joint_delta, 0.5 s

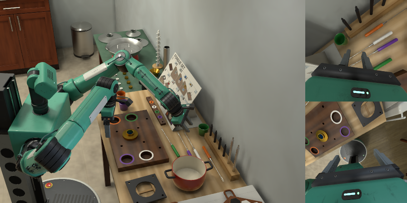R joints 147 36 -103 108 -41 98 -111, 402 -135 300, 0 0 -100, 0 -100 0, 110. L joints 120 18 -120 78 92 -65 33, 772 112 109, 52 11 -85, -36 -87 -33, 36. Torso joints 389. Base. Camera 623 -1348 1309, -2 81 -58, 100 4 2

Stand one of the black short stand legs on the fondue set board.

R500500500502500499501500 L466435462389417544864500 T501
